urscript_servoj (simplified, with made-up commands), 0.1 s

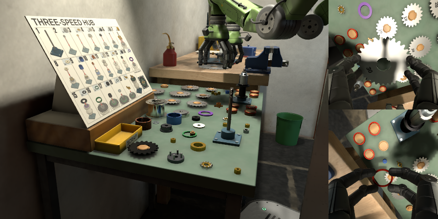R joints -19 -37 67 82 121 147 56, 371 -94 935, -1 0 -100, 10 99 0, 22, tips 19 -21 129, 18 18 129, -18 16 129, -18 -18 129. L joints -22 -46 74 87 115 153 -44, 341 91 962, 0 0 -100, 100 -3 0, 97, tips 18 57 148, 18 -56 148, -18 -57 148, -18 58 148. Torso joints 781. Base. Camera -244 1046 1111, 64 -71 -30, -74 -67 1
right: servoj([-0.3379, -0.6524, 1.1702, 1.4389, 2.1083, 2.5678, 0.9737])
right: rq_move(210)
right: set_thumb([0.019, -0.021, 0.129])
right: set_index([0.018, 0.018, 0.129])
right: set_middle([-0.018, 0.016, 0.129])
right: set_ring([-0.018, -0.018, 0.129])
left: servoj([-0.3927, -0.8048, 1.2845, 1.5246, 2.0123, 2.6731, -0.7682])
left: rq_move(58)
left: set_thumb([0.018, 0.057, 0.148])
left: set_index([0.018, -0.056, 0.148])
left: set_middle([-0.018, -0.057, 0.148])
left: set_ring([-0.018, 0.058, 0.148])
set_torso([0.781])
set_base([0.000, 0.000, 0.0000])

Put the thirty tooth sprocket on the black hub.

right: servoj([-0.3440, -0.6646, 1.1775, 1.4423, 2.1168, 2.5511, 0.9913])
right: rq_move(241)
right: set_thumb([0.019, -0.020, 0.129])
right: set_index([0.018, 0.014, 0.128])
right: set_middle([-0.018, 0.014, 0.128])
right: set_ring([-0.018, -0.014, 0.128])
left: servoj([-0.5902, -0.8590, 1.2711, 1.6255, 1.9251, 2.7811, -0.6630])
left: rq_move(88)
left: set_thumb([0.018, 0.046, 0.149])
left: set_index([0.018, -0.036, 0.149])
left: set_middle([-0.018, -0.035, 0.149])
left: set_ring([-0.018, 0.037, 0.149])
set_torso([0.780])
set_base([0.000, 0.000, 0.0003])
